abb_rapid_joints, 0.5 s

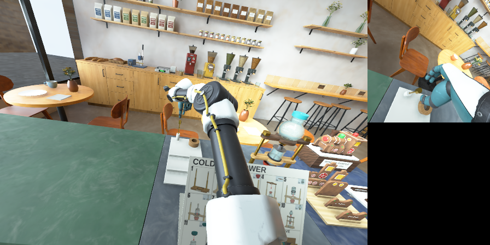R joints -37 130 52 114 -46 57, 518 -743 971, -1 0 -100, 36 -93 0, 43, tips 15 18 125, 24 76 125, 6 76 125, -10 40 66, -22 39 60. Torso joints 205. Base. Head -57 23. Camera 131 -84 1324, 42 -77 -47, -83 -54 14
MoveAbsJ [-37.3,130.1,52.2,114.5,-46.4,56.8], vmax, fine, tool0;
g_MoveTo 43.0;
Set_thumb [15.2,17.7,124.7];
Set_index [23.8,75.7,125.2];
Set_middle [6.1,75.7,125.2];
Set_ring [-9.5,40.1,66.1];
Set_little [-21.6,39.0,60.1];
Set_torso [204.8];
Set_base [0.0,0.0,0.0];
Set_head [-57.3,22.8];

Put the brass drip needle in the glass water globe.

MoveAbsJ [-41.3,128.9,54.9,111.6,-41.4,61.9], vmax, fine, tool0;
g_MoveTo 31.9;
Set_thumb [15.2,23.7,124.7];
Set_index [23.8,70.6,125.2];
Set_middle [6.1,70.7,125.2];
Set_ring [-9.5,40.1,66.0];
Set_little [-21.0,39.3,59.5];
Set_head [-57.2,22.8];
